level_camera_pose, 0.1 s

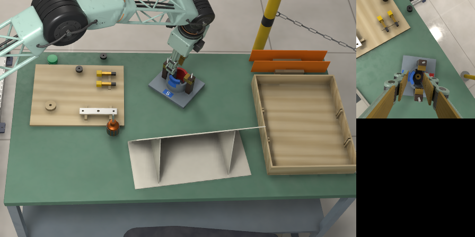R 157 1583 1281, -11 98 15, 60 -6 80, 42. Base. Camera 1740, 9 83 55, 99 -10 0
R539896570489598515560494580042 B500500500

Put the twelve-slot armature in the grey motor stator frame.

R531890560477591534567489574042
